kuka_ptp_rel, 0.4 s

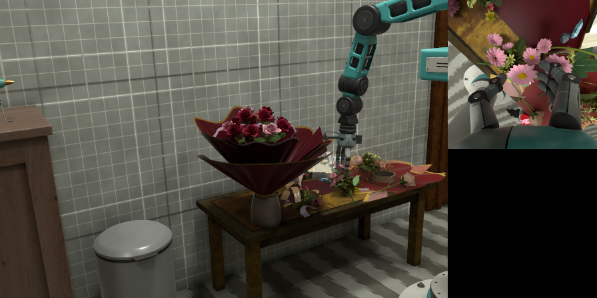R joints -15 96 76 -3 6 48, 467 138 107, 2 6 -100, 85 -53 -2, 49, tips 0 -33 122, 19 32 123, 0 31 123, -19 32 123. Camera -714 1235 604, 86 -43 -25, -46 -89 -6

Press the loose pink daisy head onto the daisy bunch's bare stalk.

PTP_REL {A1 0.00, A2 0.08, A3 -0.09, A4 0.00, A5 0.02, A6 0.00}
GRIP(28.1)
SET_thumb({thumb_x 0.0, thumb_y 6.6, thumb_z -1.6})
SET_index({index_x 0.0, index_y -2.9, index_z -0.9})
SET_middle({middle_x 0.0, middle_y -4.8, middle_z -0.8})
SET_ring({ring_x 0.0, ring_y -3.2, ring_z -0.8})
